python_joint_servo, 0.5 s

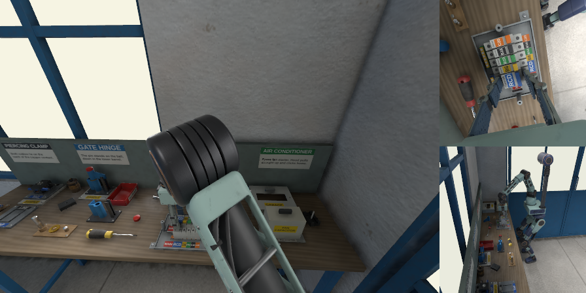R joints -50 33 -19 93 10 58 121, 448 294 946, -3 -5 -100, -100 5 2, 53. Torso joints 339. Base. Camera 11 134 1504, 89 -2 -47, -2 -100 0
arm.servo_j([-0.865, 0.582, -0.328, 1.632, 0.181, 1.010, 2.105])
arm.gripper.move(0.053)
torso.move(0.339)
base.move(0.000, 0.000, 0.000)

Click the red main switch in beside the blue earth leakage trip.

arm.servo_j([-0.825, 0.480, -0.295, 1.608, 0.121, 1.121, 1.887])
arm.gripper.move(0.056)
